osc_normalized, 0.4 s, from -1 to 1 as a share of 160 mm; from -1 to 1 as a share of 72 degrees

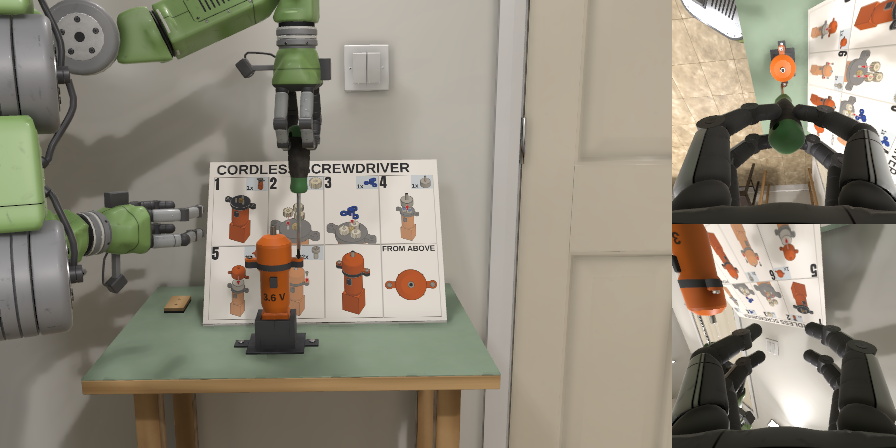R 447 -21 204, 100 0 -6, 0 100 0, 47, tips 18 -32 147, 18 32 147, -18 32 147, -18 -32 147. L 546 -180 310, 0 0 -100, 88 48 0, 11, tips 19 16 131, 18 -11 132, -18 -12 131, -18 10 133. Base. Camera -253 -808 418, 80 56 -21, 57 -82 -1

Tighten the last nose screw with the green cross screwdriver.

[0.000, 0.000, 0.000, 0.000, 0.000, 0.000, 0.25, 0.000, 0.000, 0.000, 0.000, 0.000, 0.000, 0.000, 0.000, 0.000, 0.000, 0.000, 0.000, -0.031, -0.015, 0.000, -0.001, -0.002, -0.584, 1.00, 0.000, 0.000, 0.000, 0.000, 0.000, 0.000, 0.000, 0.000, 0.000, 0.000, 0.000, 0.000, 0.000, 0.000, 0.000]
